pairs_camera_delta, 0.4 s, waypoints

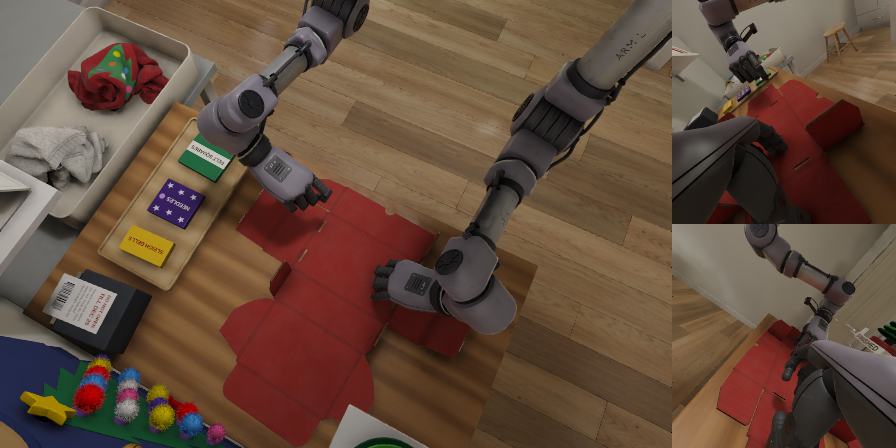R -58 -54 910, 21 44 87, 80 44 -41, 24, tips 15 19 108, 23 73 110, 5 43 75, -11 40 66, -27 38 60. L 139 120 880, 2 34 94, 86 48 -19, 79, tips 15 0 124, 25 -93 125, 5 -94 125, -15 -94 122, -38 -93 108. Base. Camera 890, -3 -34 -94

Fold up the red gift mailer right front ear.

R: position x=+17 y=-26 z=+40 rotation rx=+2.2 ry=-3.0 rz=+1.0 grip=+1 thumb thumb_x=+0 thumb_y=-1 thumb_z=+0 index index_x=+0 index_y=+0 index_z=+0 middle middle_x=+0 middle_y=+0 middle_z=+0 ring ring_x=+0 ring_y=+0 ring_z=-1 little little_x=+0 little_y=+0 little_z=+0 | L: position x=+4 y=+0 z=+11 rotation rx=+0.4 ry=+0.4 rz=-0.8 grip=-2 thumb thumb_x=+3 thumb_y=-2 thumb_z=+1 index index_x=+0 index_y=+0 index_z=+0 middle middle_x=+0 middle_y=+0 middle_z=+2 ring ring_x=+0 ring_y=+0 ring_z=+0 little little_x=+0 little_y=+0 little_z=+0 | base forward=+0 left=+0 turn_left=+0.0
